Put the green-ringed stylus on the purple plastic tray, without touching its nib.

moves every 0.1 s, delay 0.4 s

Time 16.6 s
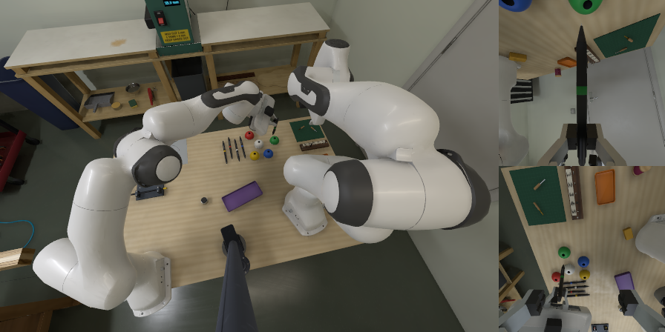C562 R567650397499600501510501400080e562570280 L536675407582554484528487595009e433610321

L486501476512514504500
L486501477512513503500
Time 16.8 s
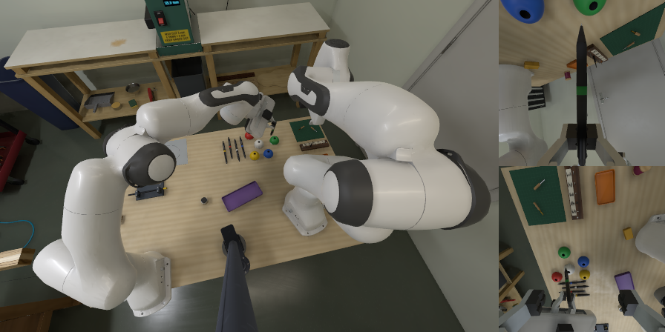C562 R566650397499600501510501400080e562570280 L534675402580557481538478590009e431603319

L486502477513513503500
L486503477513513503500
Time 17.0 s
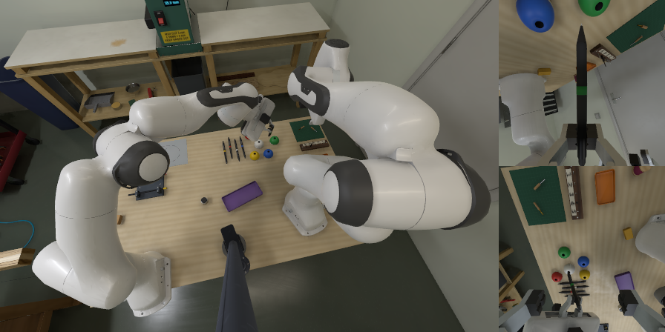C562 R566650397499600501510501400080e562570280 L530675397576561479547470583009e429598317

L487503477512514503500
L486504478512513503500
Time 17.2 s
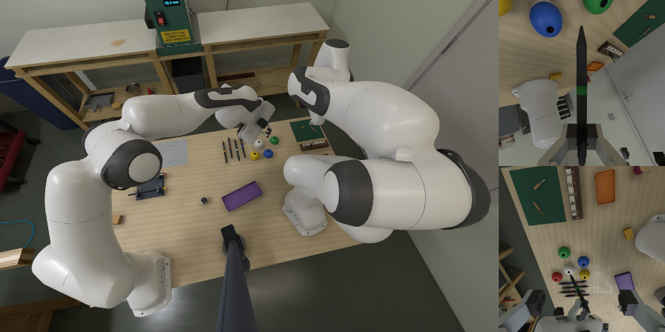C562 R567650397499600501510501400080e562570280 L527675391573565478556463574009e428593314

L486504478513513503500
L486505477513513503500
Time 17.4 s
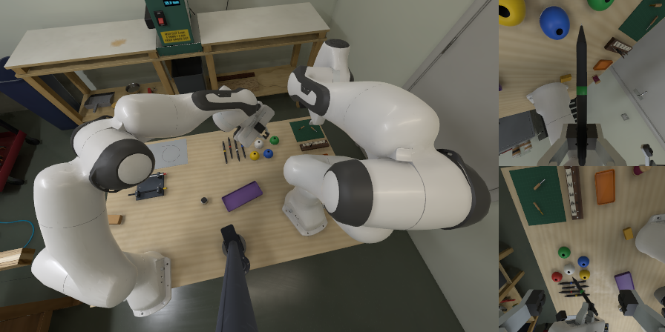C562 R567650397499600501510501400080e562570280 L524675387569568478563457564009e426588311

L487505478512513503500
L487506478512513503500
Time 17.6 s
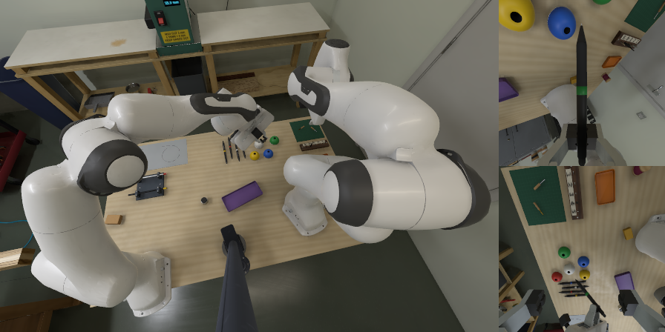C562 R567650397499600501510501400080e562570280 L521676381566572478570452552009e425585308

L487506478513513503500
L487507477513513503500
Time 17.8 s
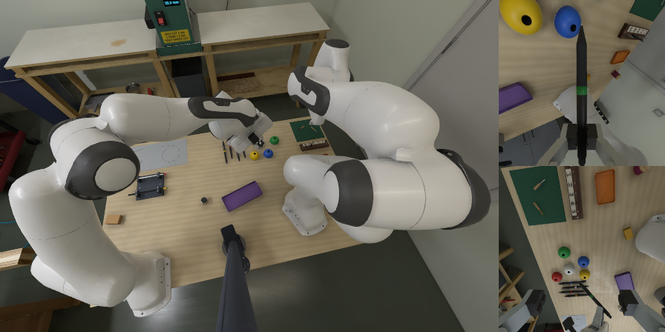C562 R567650397499600501510501400080e562570280 L518677376562575479576448540009e424581305

L487508478513513503500
L487508479512513503500e501490483
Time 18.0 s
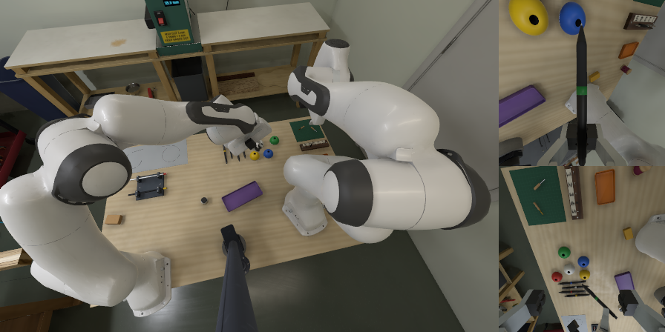C562 R567650397499600501510501400080e562570280 L515678371559578480580447527009e422578302

L487508479512513503500e501490484
L488509478513512503500
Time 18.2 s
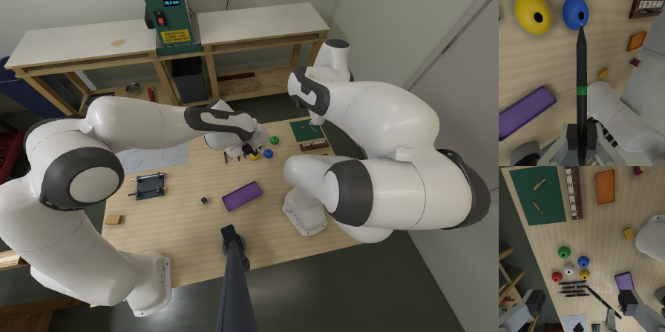C562 R567650397499600501510501400080e562570280 L512679366555581483583446513009e422575299

L487510479513512503500
L488511479513513503500
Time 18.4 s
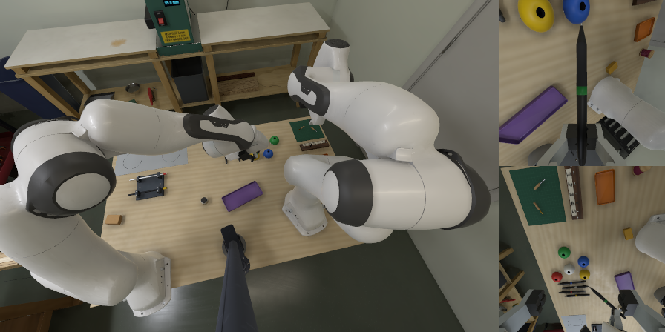C562 R567650397499600501510501400080e562570280 L509681361552584486585447498009e421572295

L488512480512513503500
L488512480512512503500
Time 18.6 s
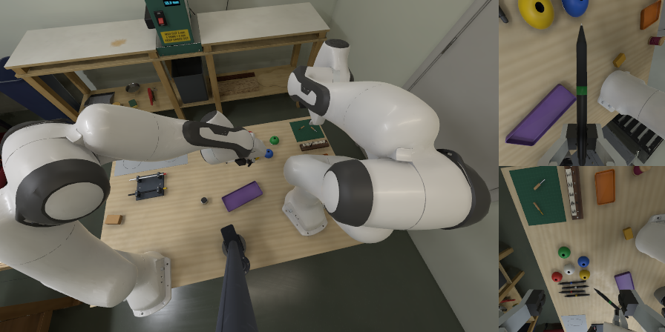C562 R566650397499600501510501400080e562570280 L506683357549586489585449484009e421570292

L488513480513512503500e495499501
L489515480513513503500e488502511
